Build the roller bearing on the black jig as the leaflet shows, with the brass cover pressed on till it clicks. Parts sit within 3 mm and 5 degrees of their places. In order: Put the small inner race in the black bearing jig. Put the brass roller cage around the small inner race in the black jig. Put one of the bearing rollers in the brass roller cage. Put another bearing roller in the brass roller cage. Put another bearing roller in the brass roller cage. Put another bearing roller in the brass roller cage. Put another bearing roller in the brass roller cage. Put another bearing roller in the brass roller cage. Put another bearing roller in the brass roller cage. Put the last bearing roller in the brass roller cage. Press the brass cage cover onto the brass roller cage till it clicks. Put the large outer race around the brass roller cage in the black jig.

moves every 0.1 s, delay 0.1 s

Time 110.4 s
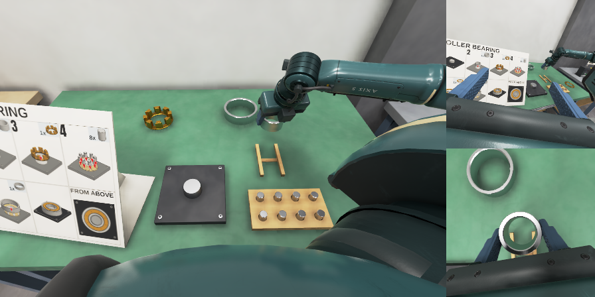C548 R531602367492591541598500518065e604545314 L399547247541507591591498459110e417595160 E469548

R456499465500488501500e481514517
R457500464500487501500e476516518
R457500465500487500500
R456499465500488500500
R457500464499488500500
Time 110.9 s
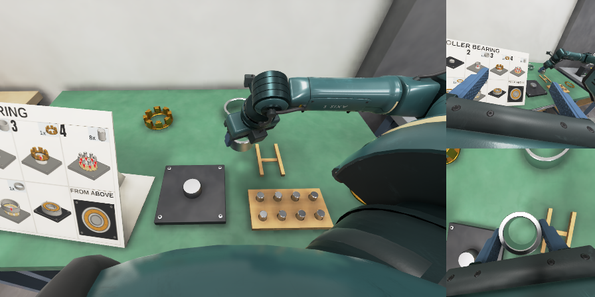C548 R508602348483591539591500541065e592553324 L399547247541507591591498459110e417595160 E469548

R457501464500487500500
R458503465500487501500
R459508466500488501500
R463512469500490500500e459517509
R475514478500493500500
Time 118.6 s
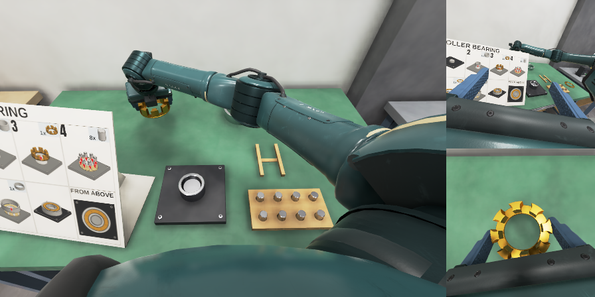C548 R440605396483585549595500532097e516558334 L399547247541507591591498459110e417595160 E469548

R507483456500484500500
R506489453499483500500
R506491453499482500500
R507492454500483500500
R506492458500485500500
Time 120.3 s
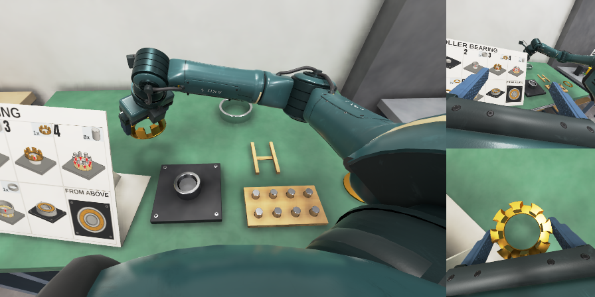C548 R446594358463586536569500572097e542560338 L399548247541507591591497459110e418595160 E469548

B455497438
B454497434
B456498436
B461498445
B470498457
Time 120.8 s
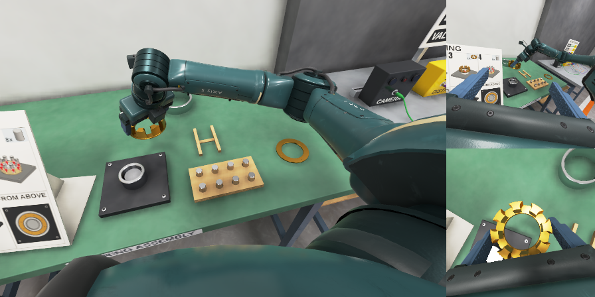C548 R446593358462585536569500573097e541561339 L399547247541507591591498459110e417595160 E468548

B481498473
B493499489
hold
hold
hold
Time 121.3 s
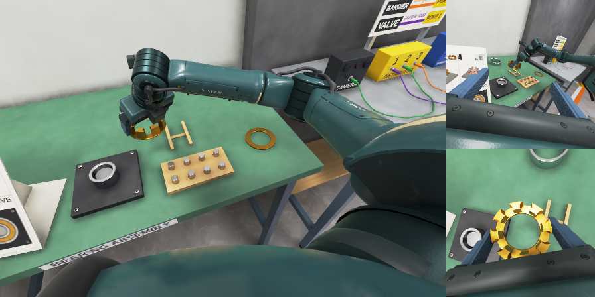C548 R446593358462585536569500573097e541561339 L399547247541507591591498459110e417595160 E468548

hold
hold
hold
R495501495
R488503488500501500500
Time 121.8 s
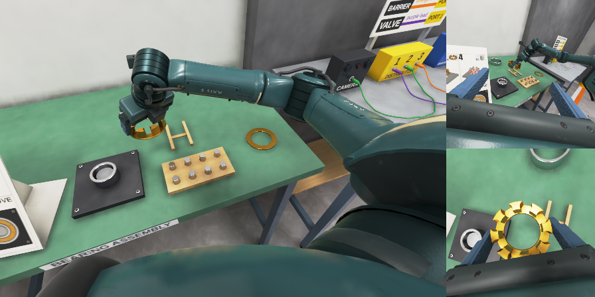C548 R446594358462585536569500572097e541561339 L399547247541507591591498459110e417595160 E469548

R478506478
R470509471500502500500
R466511466500503500500
R465511465
R467514467500502500500
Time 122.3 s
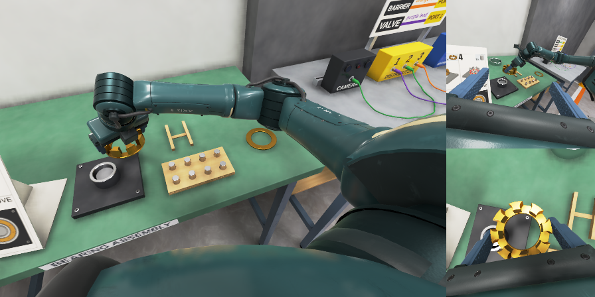C548 R431598344464585537571500570097e527563336 L399547247541507591591498459110e417595160 E469548

R470516470500502501500
R480517480
R490514490
R497507497500500500500
R500502499
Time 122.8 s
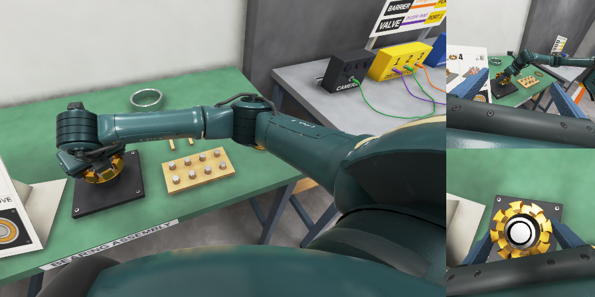C548 R420607333464585538573500569097e513568329 L399547247541507591591498459110e417595160 E469548

hold
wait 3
R500499500
R499499501
hold
hold
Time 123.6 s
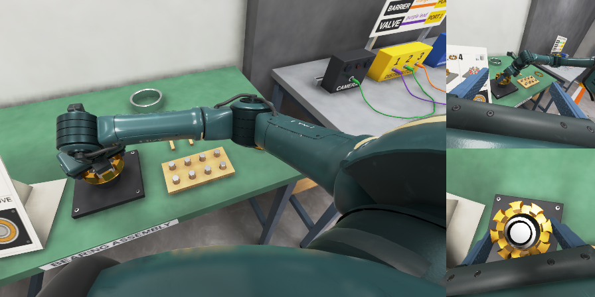C548 R420607334464585538573500568097e513568329 L399547247541507591591498459110e417595160 E469548

hold
R499500498
R499501496500498500500
R499502496500497500500
R499502497
R499502498500499500500
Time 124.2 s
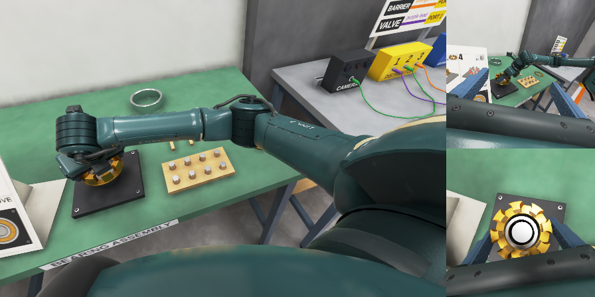C548 R419608333464585537571500570097e513568328 L399547247541507591591498459110e417595160 E469548

R500503498
R500507499
R500510500
R500512500
R500513500
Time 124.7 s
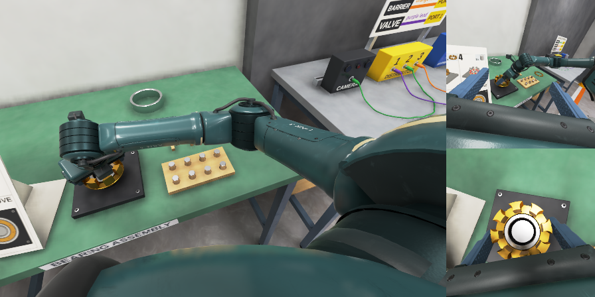C548 R419611332463586537571500571097e513570328 L399547247541507591591498459110e417595160 E469548

R500512500
R500510500
R500505499
hold
hold
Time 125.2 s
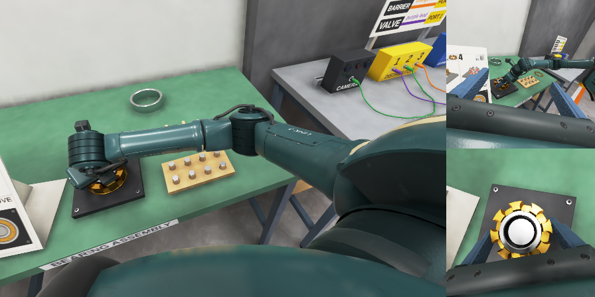C548 R419617332463585537571500571097e513572327 L399547247541507591591498459110e417595160 E469548

R501501500500500500514
hold
hold
hold
R500499500
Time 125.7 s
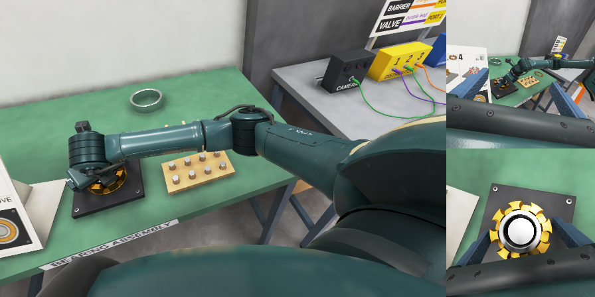C548 R419617332463585537571500571110e513572327 L399547247541507591591498459110e417595160 E469548

R500493500
R500484500
R504471501
R511463503499502500460
R527469507498504499460
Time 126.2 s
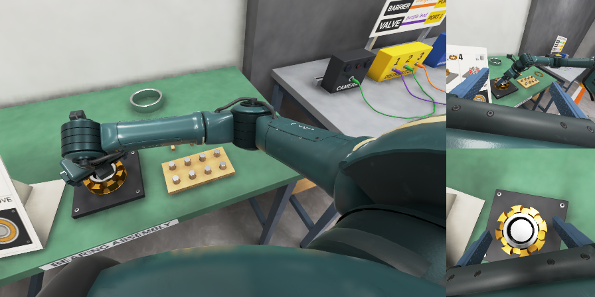C548 R420608332463585537571500571110e513570328 L399547247541507591591498459110e417595160 E469548

R542482510497506497460
R550492513497508497460
R551499513496508497460
R552504513496508497460
R551508512496508497460
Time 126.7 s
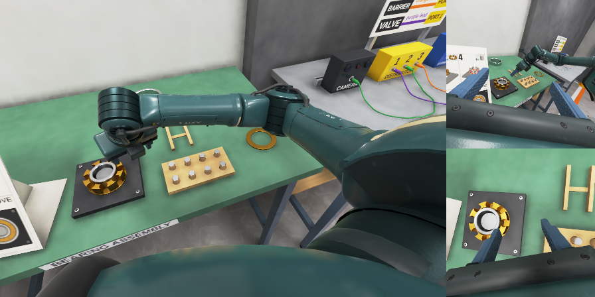C548 R444601338471589536579501561067e529567335 L399547247541507591591498459110e417595160 E469548

R546517510497507497500
R537525509497505497500
R522525506498503498500
R509519502
R502511500
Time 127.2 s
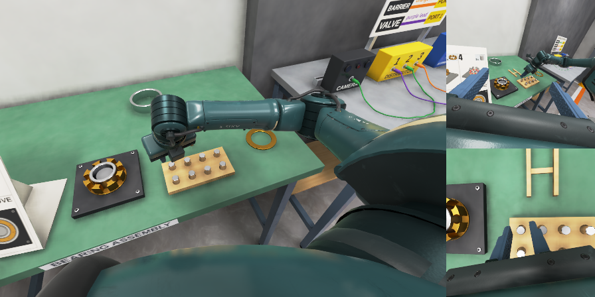C548 R462610343478591534584500554032e548570335 L399547247541507591591498459110e417595160 E469548

hold
hold
hold
R497504499
R495508499
R496510499
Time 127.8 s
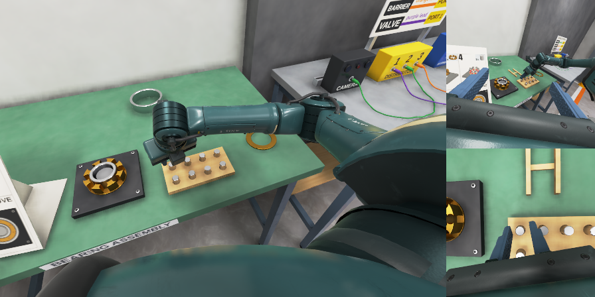C548 R462614343478591534585500553032e549571335 L399547247541507591591498459110e417595160 E469548

R499509499
R500506500
hold
hold
hold
R500500500500500500477
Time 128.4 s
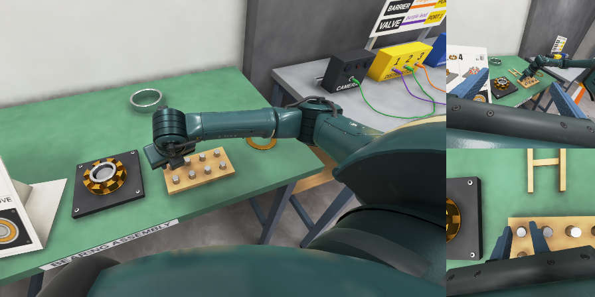C548 R462617342478591534585500553032e548573334 L399547247541507591591498459110e417595160 E469548

hold
hold
hold
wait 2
R500496500
R500490500
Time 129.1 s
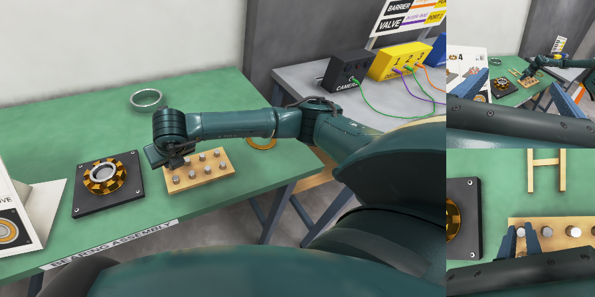C548 R462617342478591534585500553017e548573334 L399547247541507591591498459110e417595160 E469548

R497480500500502500500
R491469500500504500500
R481468500500508500500
R470476501500513500500
R463486500500516500500
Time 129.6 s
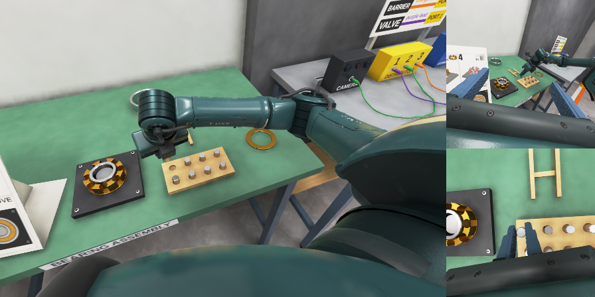C548 R457606342480591536588500548017e541569336 L399547247541507591591498459110e417595160 E469548

R461493500501516500500e450490493
R461498500501516500500e452484492
R461500501500517500500e453484488
R462502500500516501500
R464504500501515501500
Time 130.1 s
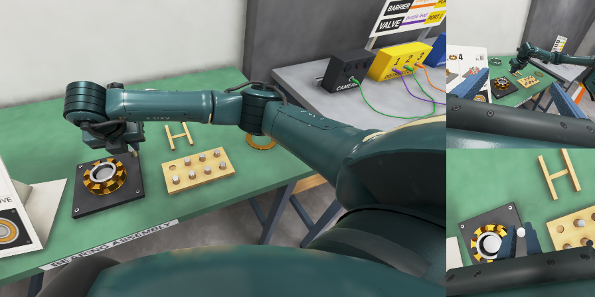C548 R437602343493591540598499518017e514563332 L399547247541507591591498459110e417595160 E469548

R472507500501512501500
R483509500500507500500
R493509500500503500500
R498505500
hold
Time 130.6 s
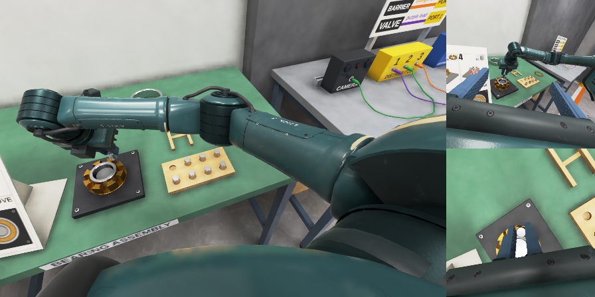C548 R424605342501591541600499500017e499561323 L399547247541507591591498459110e417595160 E469548

hold
R500501500
R499502500
R499507500
R500512500
R500514500
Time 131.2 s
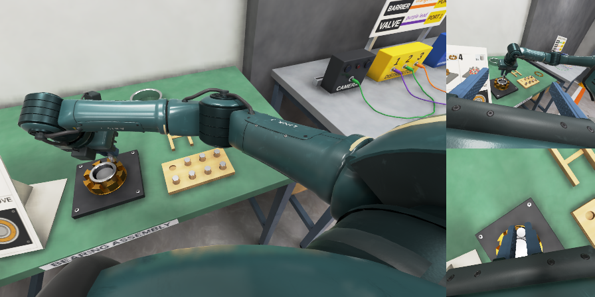C548 R424607342500591541600500500017e499562322 L399547247541507591591498459110e417595160 E469548

R500513500
R500508500
hold
hold
R500501500500500500515
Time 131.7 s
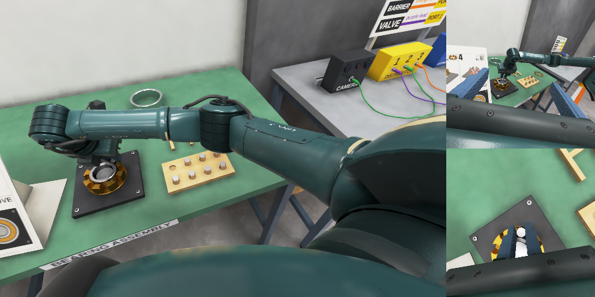C548 R424612342500591541600500500017e499564322 L399547247541507591591498459110e417595160 E469548

R500501500500500500507
hold
hold
R500496500
R500488500
R506478499500497500508
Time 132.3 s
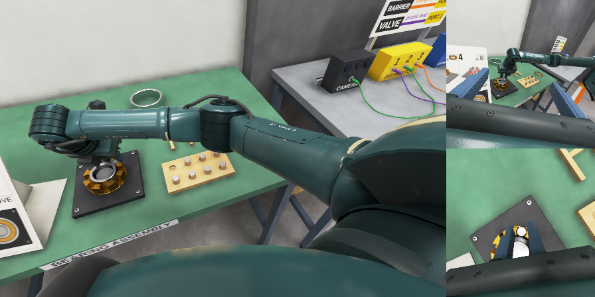C548 R424612342500591541600500500024e499564322 L399547247541507591591498459110e417595160 E469548

R519472495500493500500
R533477492500488500500e537491527
R544490488499484500500e549494529
R549501486498481499500
R551505486499480499500
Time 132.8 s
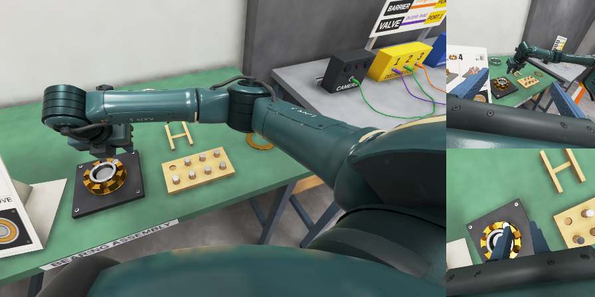C548 R437601339493591541599500517032e514560332 L399547247541507591591498459110e417595160 E469548

R551509485499481499500
R550513485499481499500
R542521488499484499500
R527530492499490499500
R513531496499495499500
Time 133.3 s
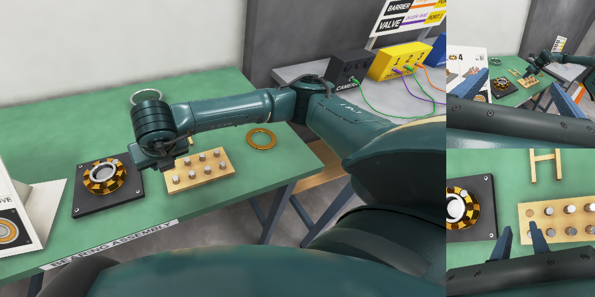C548 R463607332480592535587500549032e544563338 L399547247541507591591498459110e417595160 E469548

R504523498
R501513500
hold
hold
hold
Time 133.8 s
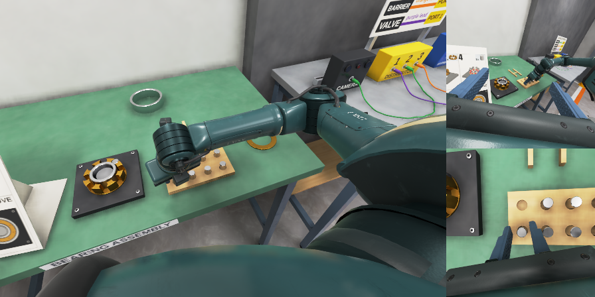C548 R466617331479592533585500553032e549568336 L399547247541507591591498459110e417595160 E469548

R500500500500500500477
hold
hold
hold
hold
hold
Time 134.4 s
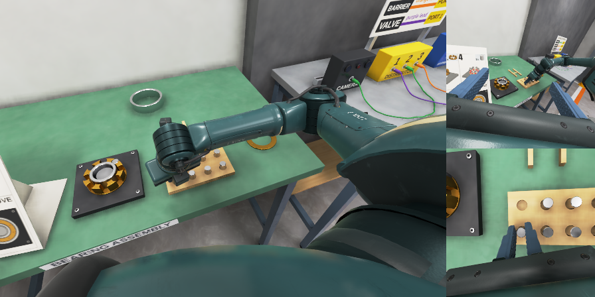C548 R466617331479592533585500553017e549568336 L399547247541507591591498459110e417595160 E469548

R500496500
R500488500
R494476499
R483465497500499500500
R469466494500497500500
R455478492500496500500
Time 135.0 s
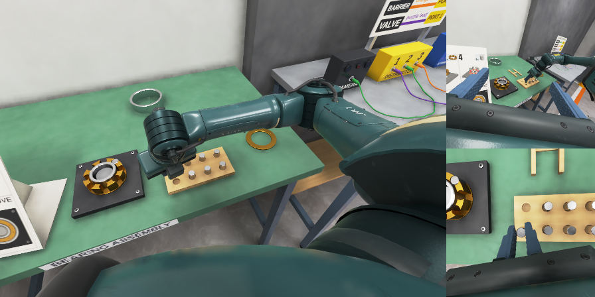C548 R463608330479592533584500554017e545564338 L399547247541507591591498459110e417595160 E469548

R448490491500495500500
R445496490500495501500
R445501490500495501500
R447504490501495501500
R457507492501496501500
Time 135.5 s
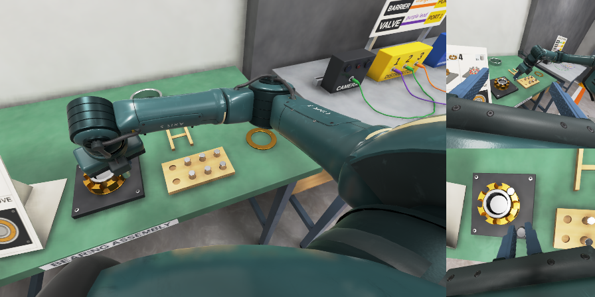C548 R436602325477592531579500561017e519561334 L399547247541507591591498459110e417595160 E469548

R473511495500497501500
R487510498
hold
hold
hold
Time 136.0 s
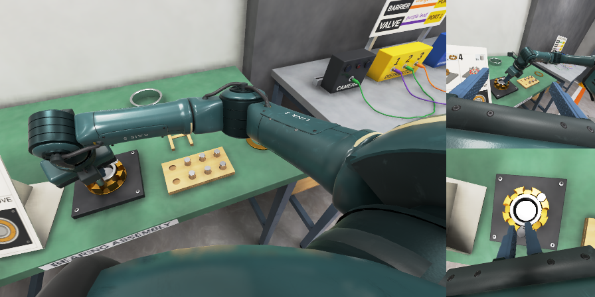C548 R422606322475592530577500564017e508562329 L399547247541507591591498459110e417595160 E469548

R500504500
R500508500
R500512500
R500512500
R500511499
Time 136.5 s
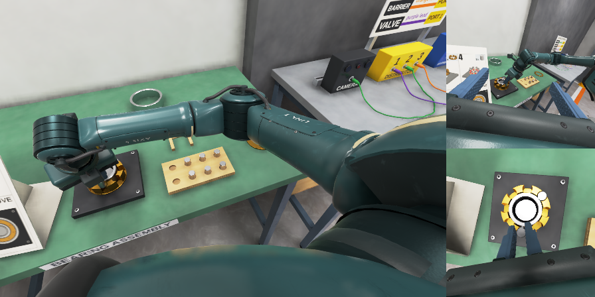C548 R422609323475592530577500564017e508563328 L399547247541507591591498459110e417595160 E469548

R500509500
R500505500
hold
hold
R500502500500500499514
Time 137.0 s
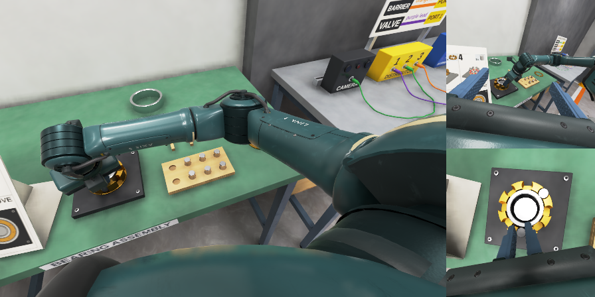C548 R422612323474592530577500564017e509565328 L399547247541507591591498459110e417595160 E469548

R500502500500500499507
hold
hold
R501497501
R500489501500500500500
R506479504
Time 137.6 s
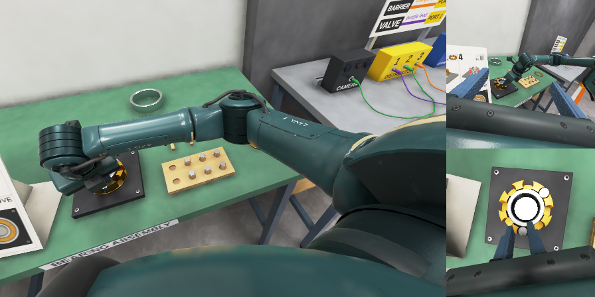C548 R423612322475592530577500564024e508565328 L399547247541507591591498459110e417595160 E469548

R517473508
R529476514500499500508
R540487520
R547497523500499500500
R549503523
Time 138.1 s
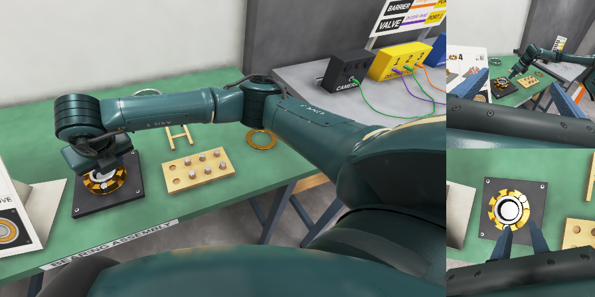C548 R434601328474592530576500565032e520560335 L399547247541507591591498459110e417595160 E469548

R549506523500499500500
R548507523e555498506
R547509523500499500500e554496502
R547513523
R538520518
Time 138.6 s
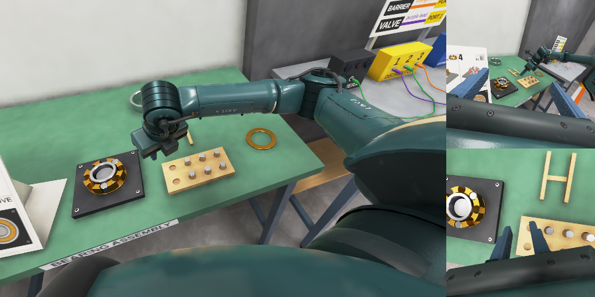C548 R461604341473591530575500566032e549560339 L399547247541507591591498459110e417595160 E469548

R523528511
R510529505
R503521502
R501511500
R500504499501499500500
